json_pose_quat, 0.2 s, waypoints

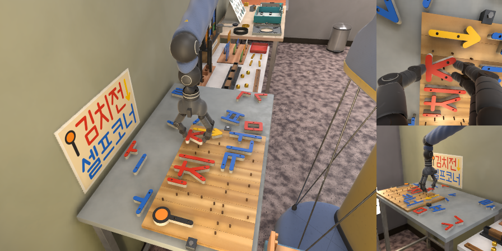R 696 -108 73, -3 0 -100, -97 25 3, 59, tips 0 -41 176, 15 41 178, -15 41 178. Base. Camera 685 655 724, 4 -78 -62, -100 0 -5
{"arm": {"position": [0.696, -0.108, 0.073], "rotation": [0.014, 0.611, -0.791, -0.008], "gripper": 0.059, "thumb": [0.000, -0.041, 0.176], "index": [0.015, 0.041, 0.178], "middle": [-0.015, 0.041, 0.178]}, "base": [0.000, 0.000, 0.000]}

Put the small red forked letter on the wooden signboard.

{"arm": {"position": [0.705, -0.077, 0.061], "rotation": [0.008, 0.592, -0.806, -0.010], "gripper": 0.045, "thumb": [0.000, -0.027, 0.173], "index": [0.015, 0.030, 0.176], "middle": [-0.015, 0.030, 0.176]}}
